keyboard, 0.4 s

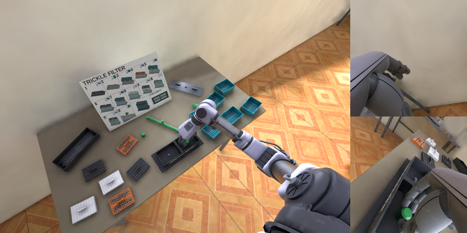R 63 767 336, -2 100 -2, -81 -3 -58, 19, tips 15 29 123, 22 64 125, 5 62 125, -12 43 56, -28 40 51. L -530 506 -125, -36 93 5, 83 34 -45, 96, tips 15 12 123, 26 -105 124, 5 -106 125, -16 -106 122, -40 -102 103. Base. Head -46 57. Camera 1577, 0 84 54, 100 0 0

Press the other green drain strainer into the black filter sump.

R> a5 r29 w1 z17 thumb 0 -6 1 index 1 7 0 middle 0 10 0 ring 0 -2 7 little 0 -2 7
